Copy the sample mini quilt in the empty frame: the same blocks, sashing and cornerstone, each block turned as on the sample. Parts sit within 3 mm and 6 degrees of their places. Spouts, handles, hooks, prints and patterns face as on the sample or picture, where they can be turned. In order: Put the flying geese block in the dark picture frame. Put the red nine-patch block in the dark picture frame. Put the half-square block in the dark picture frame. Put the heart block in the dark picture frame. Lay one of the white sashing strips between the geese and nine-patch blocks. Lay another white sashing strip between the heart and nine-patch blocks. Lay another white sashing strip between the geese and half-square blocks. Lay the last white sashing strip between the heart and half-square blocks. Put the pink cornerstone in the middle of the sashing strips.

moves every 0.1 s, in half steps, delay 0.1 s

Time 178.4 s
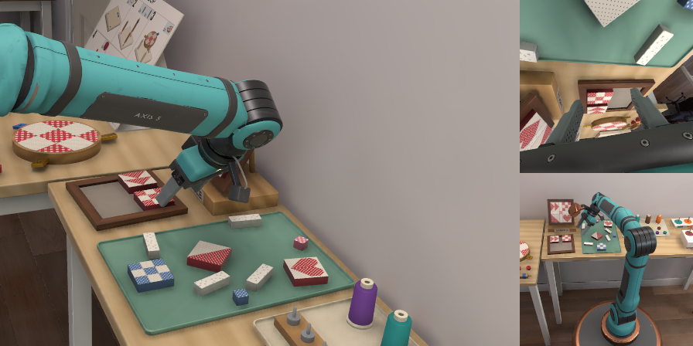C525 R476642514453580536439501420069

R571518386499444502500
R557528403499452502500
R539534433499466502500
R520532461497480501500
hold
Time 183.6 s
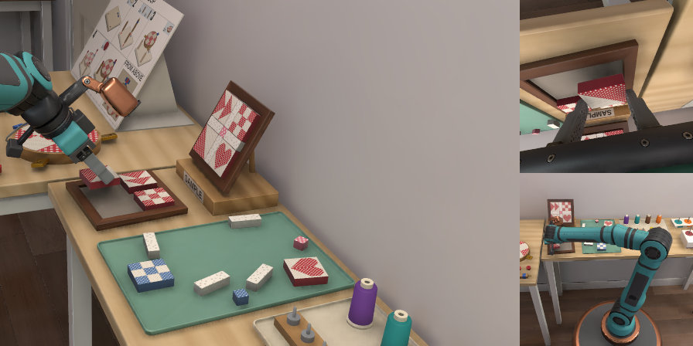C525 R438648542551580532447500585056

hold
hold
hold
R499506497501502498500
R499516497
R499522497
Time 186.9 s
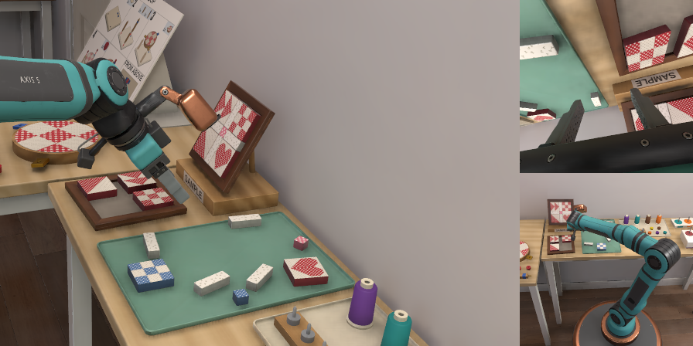C525 R477642519555579526458499591069

R633502423499512497500
R633504423499512497500
R632506422499510497500
R632508422499510497500
R630510425499510497500
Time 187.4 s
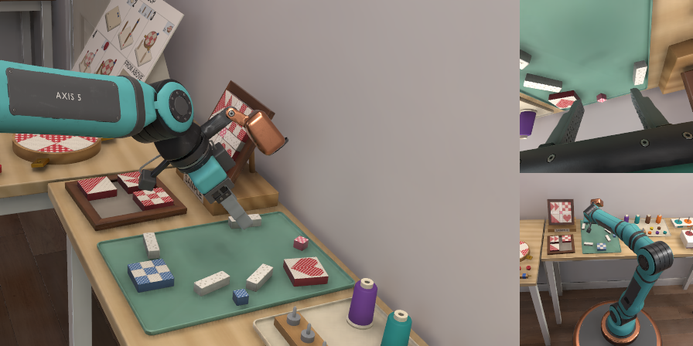C525 R504643503557579521465500594069

R627516426500512500500
R608522438498510499500
R578528453
R547526472499504497500
hold
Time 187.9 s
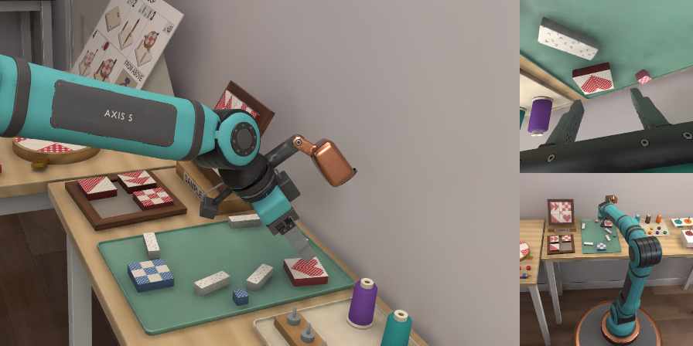C525 R530648488558579517472500596069

R506506494
hold
R498500499
hold
hold
hold
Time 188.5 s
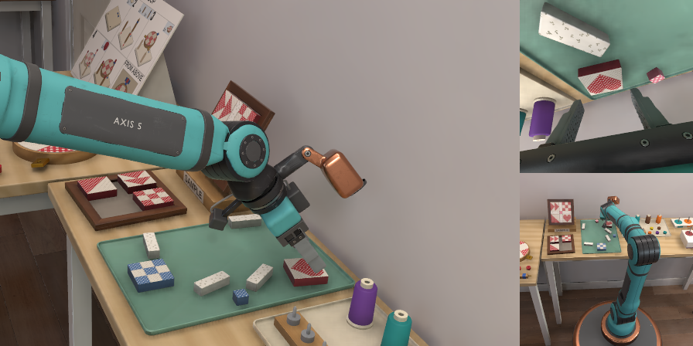C525 R531649487559579517472500596069

R498506499
R498516499
R498524499
R498526499
R498520499
R498514499
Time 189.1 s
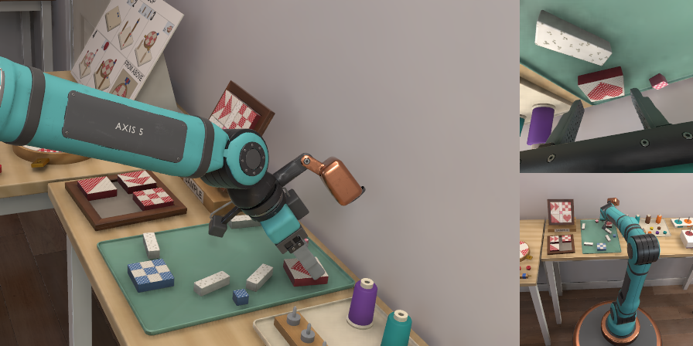C525 R531653487559579517473500596069

R498508499
hold
hold
hold
R498498499500502500483
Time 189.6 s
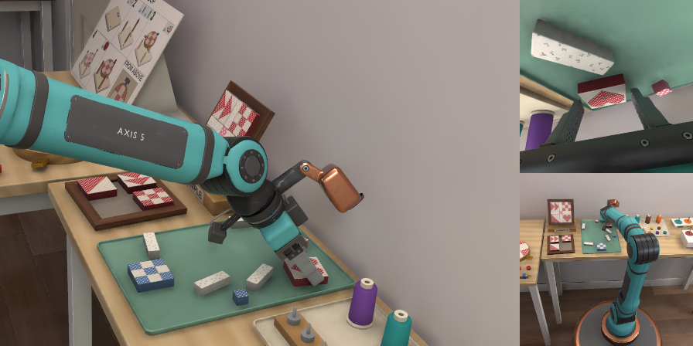C525 R531655487559579517472500596069

hold
hold
hold
R498492499
R498482499
R489464503500498500500
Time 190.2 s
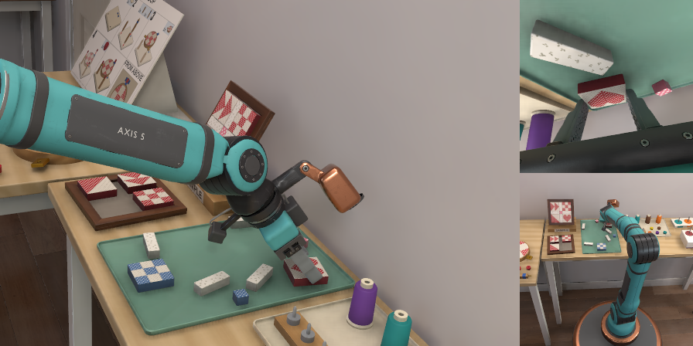C525 R531655487559579516473500596056

R471446511500496500500
R442438524500494500500
R411446538500492500500
R385462551500490500500
R370476556500488500500
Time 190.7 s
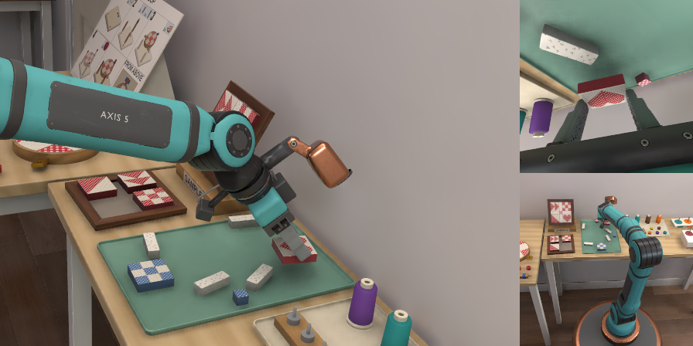C525 R524646491559579518471500596056

R363484559502488501500
R363490559502486501500
R363494559502486501500
R365498560502486501500
R362498561501488503500
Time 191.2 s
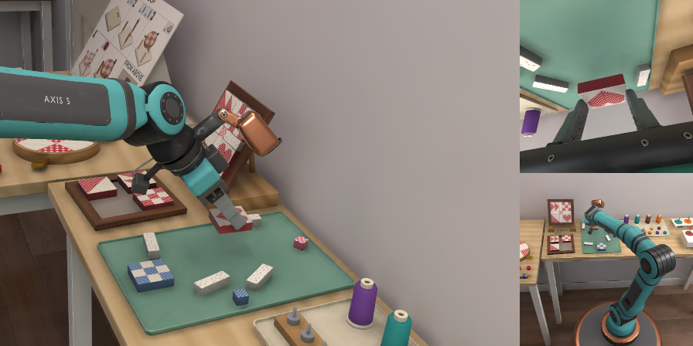C525 R494642504558578523462501592056

R364500562501488503500
R362504561501488503500
R362506561500486500500
R363512559500486500500
R369516558499486502500
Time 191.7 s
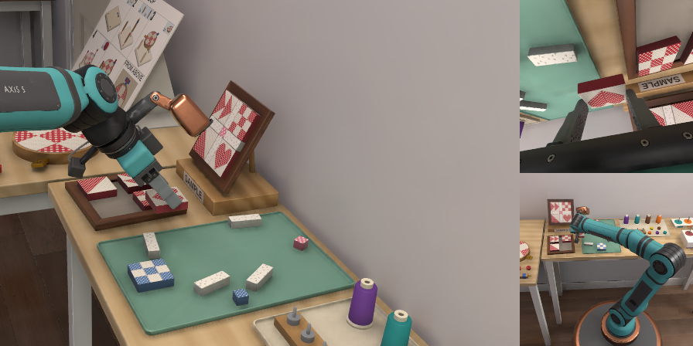C525 R466643517556578528454500589056

R390524549501490503500
R419530536501492503500
R451528520
R476518509
hold
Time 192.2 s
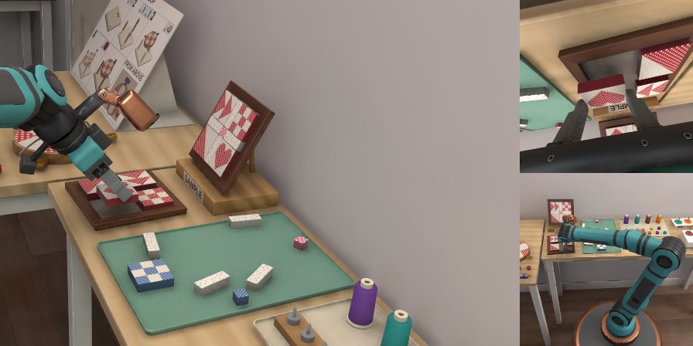C525 R449647525553578532449500586056

hold
hold
R496510500
R494520499
R494528499
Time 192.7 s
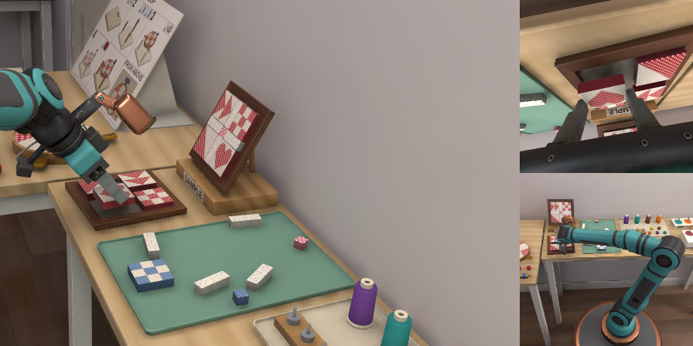C525 R448649526553579532449500586056

R496524500
R498516496
R497510494
hold
R497504494
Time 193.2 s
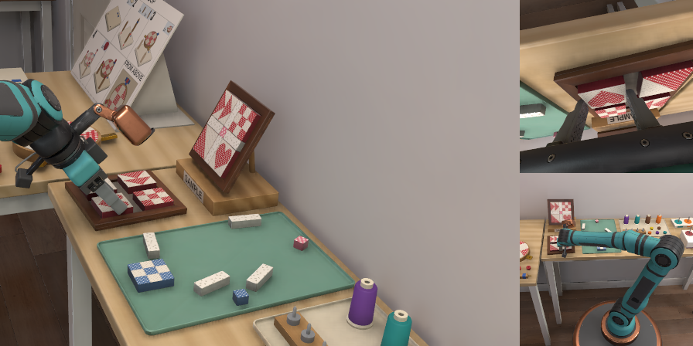C525 R447654526553579532449500586056

hold
hold
hold
R497498498500500500510
R497498498500500500507
hold
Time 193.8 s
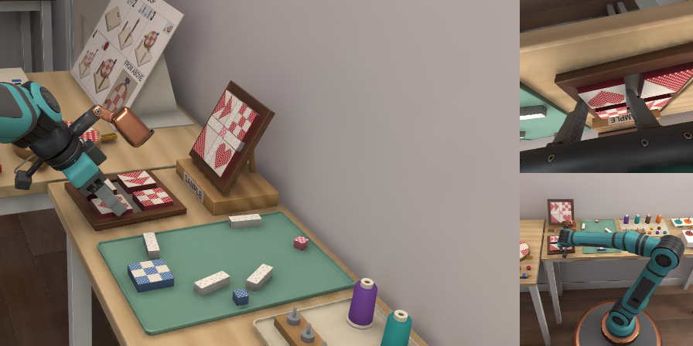C525 R447654525553579532449500586064

R498498499
hold
R498488499
R499474497
R505452491498502503500
R513438478495506509500
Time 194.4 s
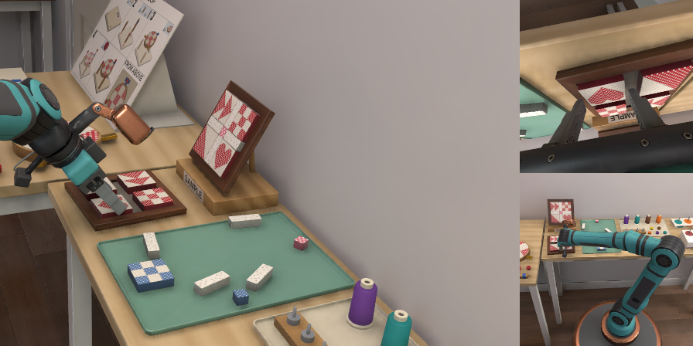C525 R447652525553579532449500586063

R533440452489512519500
R553456425483518529506
R568476403480524539500
R574494397479526543500
R570512400482526543500
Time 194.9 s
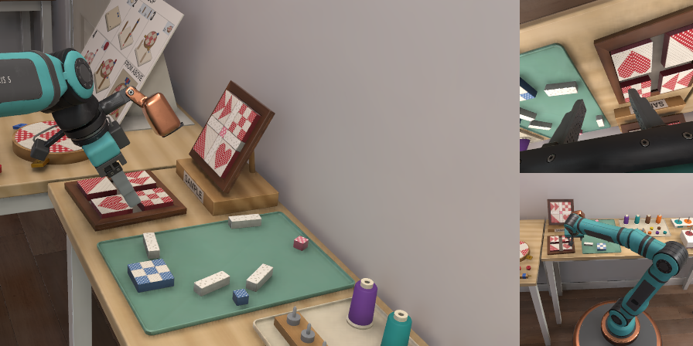C525 R456643512540590519458500591063

R564526410484522539500
R546534434488516528500
R529536459493510517500
R511528481
hold
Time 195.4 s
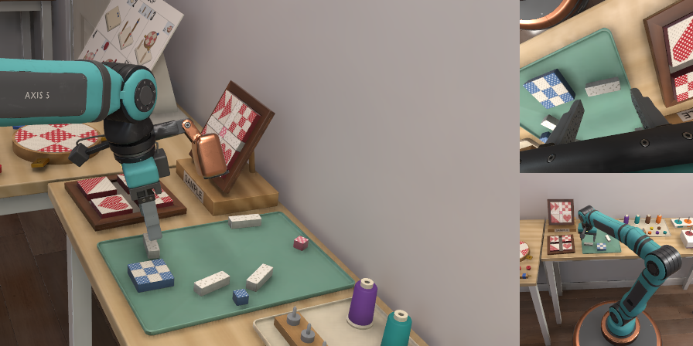C525 R467649498520598507470499595069

hold
hold
hold
R498508499
R498518499497502501500
R498526499
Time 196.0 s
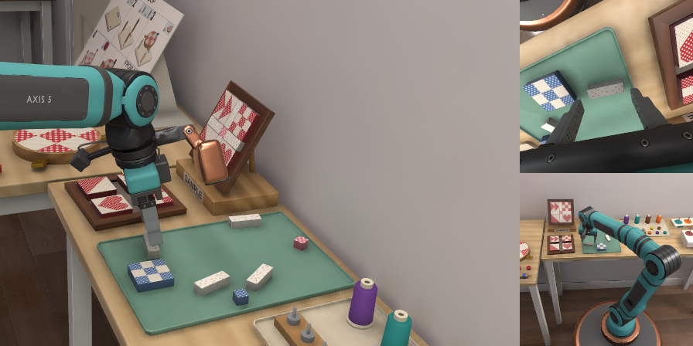C525 R467650497520598507471500596069

R498526499
R498520499
R498514499
R498508499
R498504499500500500483
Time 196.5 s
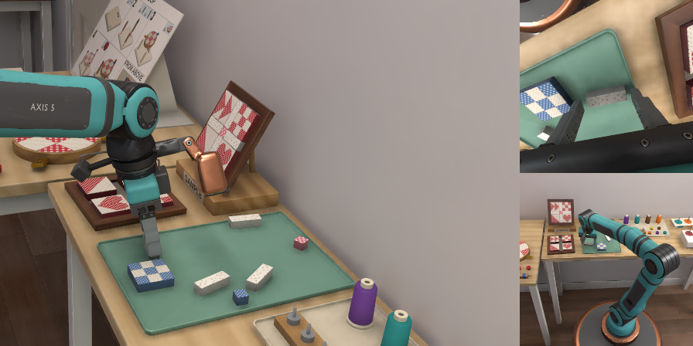C525 R467656497520598505472501596069

hold
hold
hold
R498496499
R498488499
R497474501
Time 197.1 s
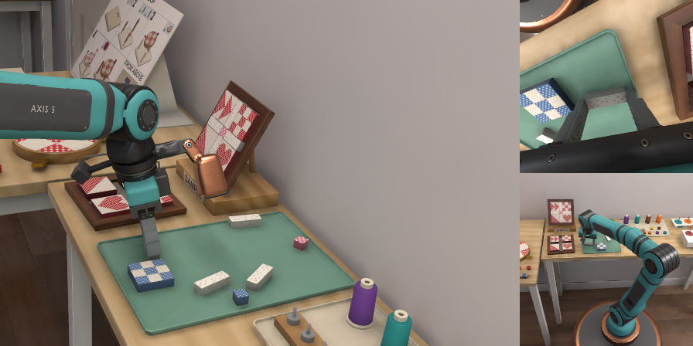C525 R467656497520598505472501596056

R496454511500510500500
R493438528500524504500
R487438555499546509500
R481452577499564513500
R477468591500576516500
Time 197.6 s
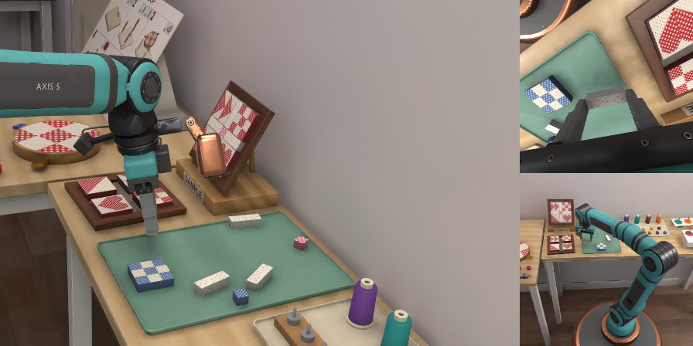C525 R465645504516599501493500600056

R477482595500580516500
R477488598503580515500
R476494597505582515500
R477498595508582514500
R477502595510582515500
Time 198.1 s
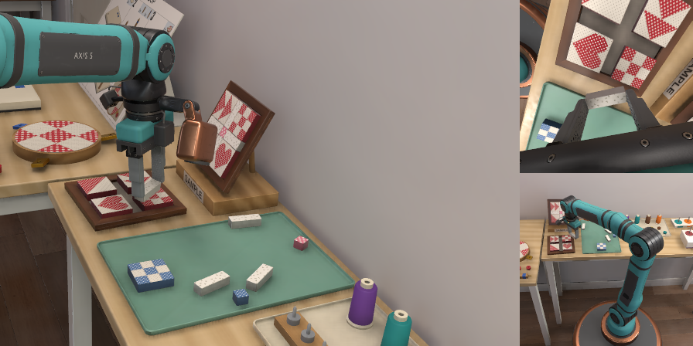C525 R461643525505600497549500587056

R477510591511580513500
R480516586512574512500
R485526565509558508500
R488530544509538505500
R492522521
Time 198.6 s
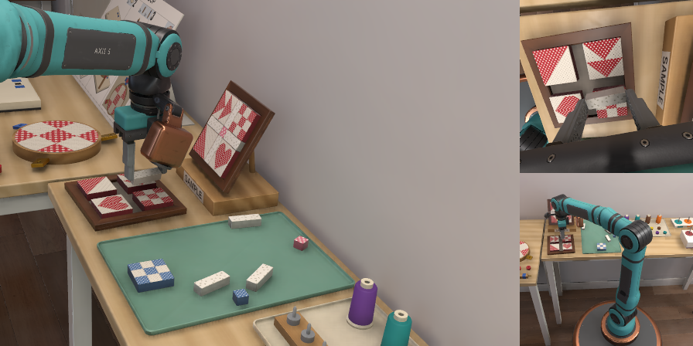C525 R458647540498600503583500556056

R494510506502508501500
R498502499
hold
hold
hold
R498504496
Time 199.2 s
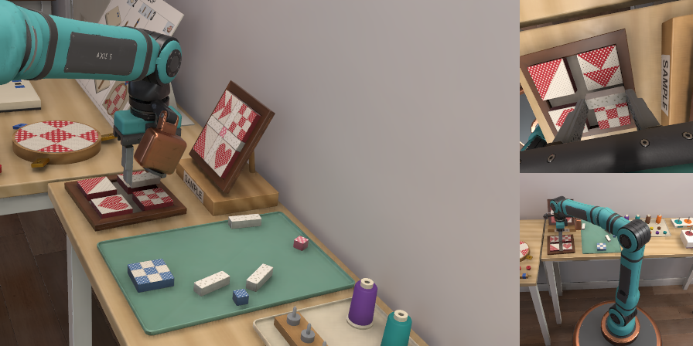C525 R457649542497600504586500551056

R498510496503498499500
R498512496
R498508496
R499504497
R500502496497500498500
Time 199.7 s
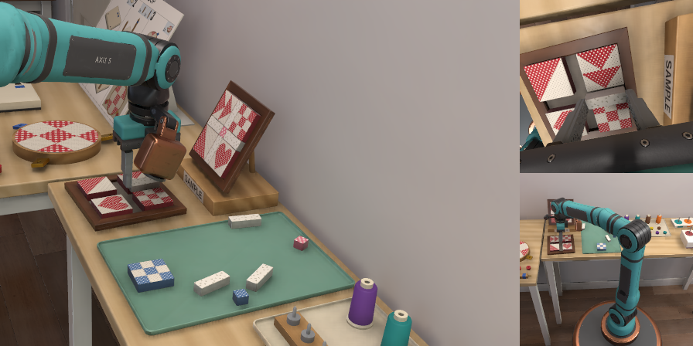C525 R457651542497600505586500552056

R499504497486500492500
R498506499475500483500
R496512502466500478500
R496514502465500477500
R499512502474500485500
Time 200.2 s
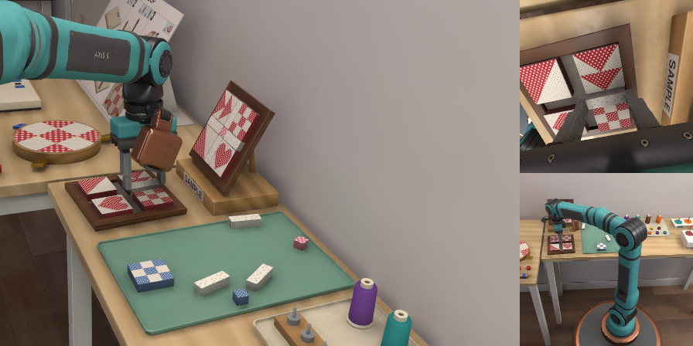C525 R457653542506599491586499552056

R502508501
hold
R500502500
hold
R500500500
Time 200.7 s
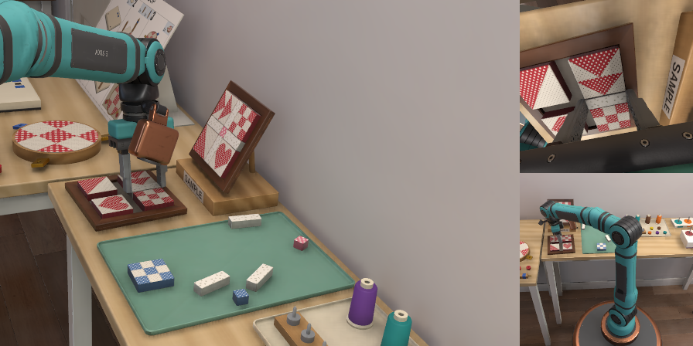C525 R458655543511598482586500552056

hold
hold
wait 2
R498498499501500498510
R498498499500500500507
hold
